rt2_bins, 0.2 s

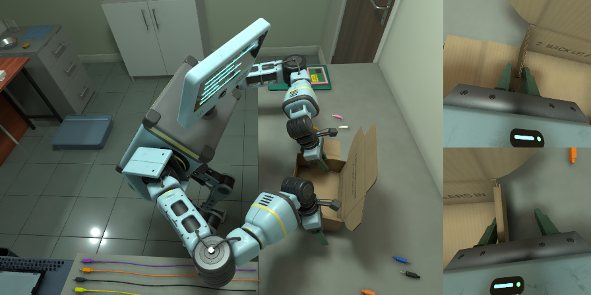R 611 -204 33, 50 -8 -86, 15 -97 18, 70. L 587 63 41, 55 1 -84, 2 -100 0, 24. Base. Camera 503 -645 927, -28 59 -76, 94 33 -9

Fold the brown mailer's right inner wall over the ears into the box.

0 128 128 128 128 128 128 92 127 128 128 127 127 128 206 128 128 128
